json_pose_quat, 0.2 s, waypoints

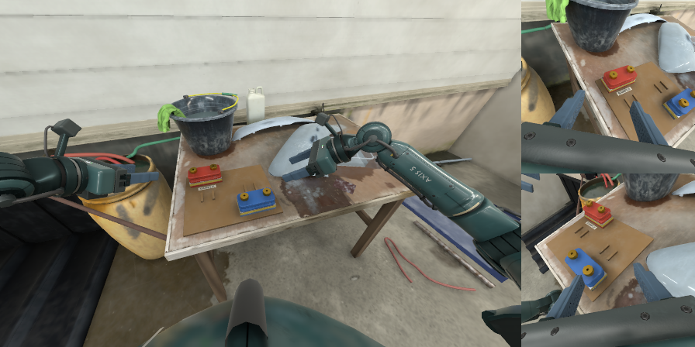R 501 -112 128, 30 73 -62, 92 -38 -1, 76. L 464 275 160, 75 -34 -57, -42 -91 -1, 70. Base. Camera 114 -5 435, 77 -4 -64, -5 -100 0
{"right": {"position": [0.501, -0.112, 0.128], "rotation": [0.245, -0.748, -0.500, -0.361], "gripper": 0.076}, "left": {"position": [0.464, 0.275, 0.160], "rotation": [0.096, 0.865, -0.190, 0.455], "gripper": 0.070}, "base": [0.000, 0.000, 0.000]}

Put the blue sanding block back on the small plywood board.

{"done": true}
